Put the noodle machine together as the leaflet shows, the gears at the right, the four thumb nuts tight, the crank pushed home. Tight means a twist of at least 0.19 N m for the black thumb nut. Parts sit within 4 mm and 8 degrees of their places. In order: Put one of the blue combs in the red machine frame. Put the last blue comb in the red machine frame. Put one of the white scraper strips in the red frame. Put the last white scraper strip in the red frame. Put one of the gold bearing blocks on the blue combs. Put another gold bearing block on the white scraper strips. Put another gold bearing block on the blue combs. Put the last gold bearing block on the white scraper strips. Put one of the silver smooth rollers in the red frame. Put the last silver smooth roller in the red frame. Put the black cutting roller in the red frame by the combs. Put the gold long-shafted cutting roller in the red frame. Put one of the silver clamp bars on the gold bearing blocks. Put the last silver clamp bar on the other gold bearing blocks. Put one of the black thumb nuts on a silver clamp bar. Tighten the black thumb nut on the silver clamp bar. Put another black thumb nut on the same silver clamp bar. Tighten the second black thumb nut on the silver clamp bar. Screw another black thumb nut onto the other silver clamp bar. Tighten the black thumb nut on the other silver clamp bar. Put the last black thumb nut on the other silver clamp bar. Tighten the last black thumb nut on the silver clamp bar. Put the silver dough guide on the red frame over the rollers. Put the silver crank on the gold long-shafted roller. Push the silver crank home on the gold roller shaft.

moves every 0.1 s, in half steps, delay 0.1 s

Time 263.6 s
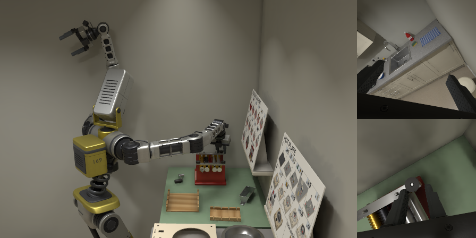C517 R559704753514590541595500467030e516657668 L350547738410542489527575561110e407596750

R498502524
R482502497
R479498469
R488498461
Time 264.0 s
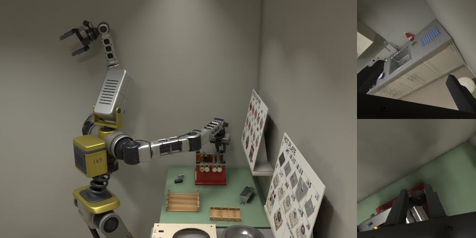C517 R559704757515590540594500467030e514657673 L350547738410542489527575561110e407596750

R506498475
R521500504
R522502533
R515502540
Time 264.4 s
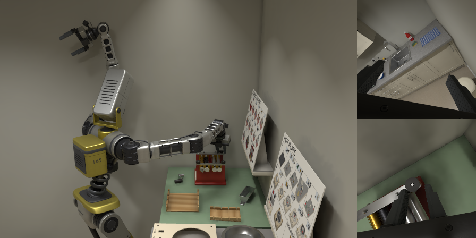C517 R559704753514590541595500467030e516657668 L350547738410542489527575561110e407596750

R498502524
R482502497
R479498469e516488448
R490498460
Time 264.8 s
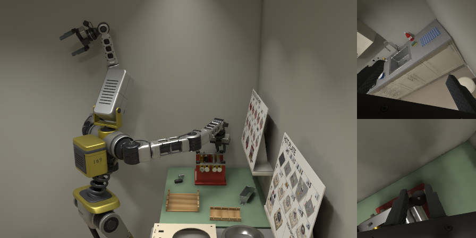C517 R559704757515590540594500467030e514658673 L350547738410542489527575561110e407596750

R505498474
R520500502
R523502535
R515502540
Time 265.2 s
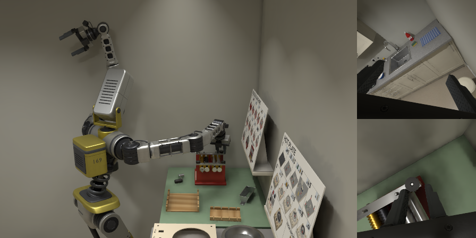C517 R559704753514590541595500467030e516657668 L350547738410542489527575561110e408596750

R498502524
R482500497
R479498469
R488498461
